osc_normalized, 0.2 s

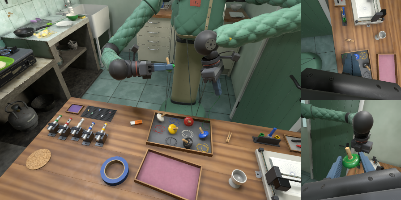R 757 -159 324, -19 98 5, 91 15 40, 48. L 800 53 246, 18 40 -90, 91 -41 0, 0. Camera 1385 -135 692, -74 -12 -67, -16 99 -1

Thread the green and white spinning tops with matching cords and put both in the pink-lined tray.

[0.002, 0.268, 0.043, 0.007, 0.041, -0.117, 0.30, -0.004, 0.018, 0.295, 0.000, 0.000, 0.000, 0.92]
